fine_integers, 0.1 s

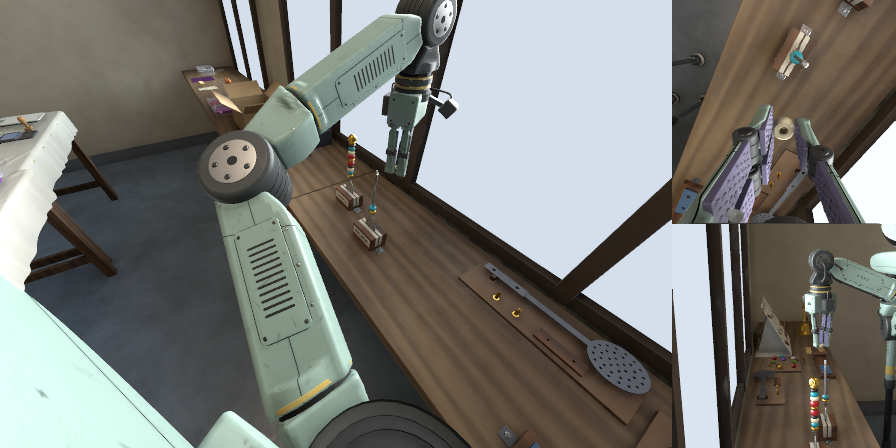R 722 162 1068, 0 -1 -100, 100 -1 0, 19. Base. Camera 228 41 1338, 64 36 -68, 49 -87 0
72203,16183,106811,22224,22087,-147,1934,0,0,0

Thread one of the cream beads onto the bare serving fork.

73621,19973,106811,22291,22104,37,973,-7,0,0
